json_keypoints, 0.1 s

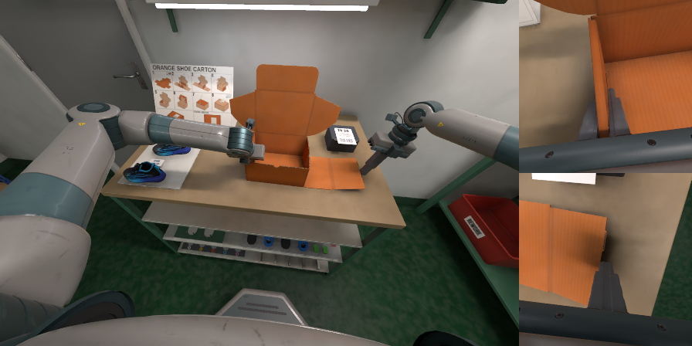R 630 -363 33, 1 20 -98, -4 -98 -20, 0. L 664 95 25, 57 -2 -82, -5 -100 0, 9. Base. Head 6 49. Camera 130 6 549, 66 7 -75, 10 -100 0
{"right": {"points": [629.1, -388.0, 150.5, 630.6, -353.7, 35.1, 629.8, -373.2, 31.0]}, "left": {"points": [595.5, 97.7, 123.7, 663.6, 80.3, 25.4, 665.0, 109.3, 25.5]}, "base": [0.0, 0.0, 0.000], "head": [0.098, 0.850]}

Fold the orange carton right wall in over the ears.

{"right": {"points": [629.1, -401.5, 164.8, 631.6, -343.8, 59.1, 630.9, -362.3, 51.0]}, "left": {"points": [596.0, 97.3, 111.6, 667.4, 85.1, 15.4, 668.1, 105.1, 15.5]}}
